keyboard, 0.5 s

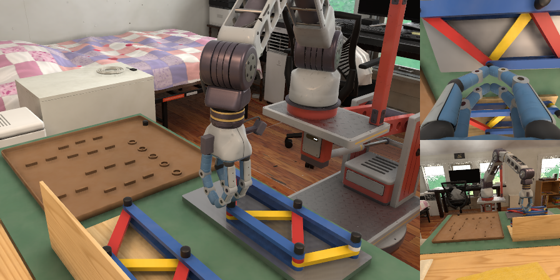R 31 428 680, -1 100 -1, 61 0 -79, 0, tips 18 -7 146, 18 5 147, -18 6 146, -18 -6 147. Base. Camera 508, 0 42 91, 100 -1 0

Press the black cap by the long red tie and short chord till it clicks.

> a1 f10 thumb 0 -6 4 index 0 9 6 middle 0 9 5 ring 0 -9 5
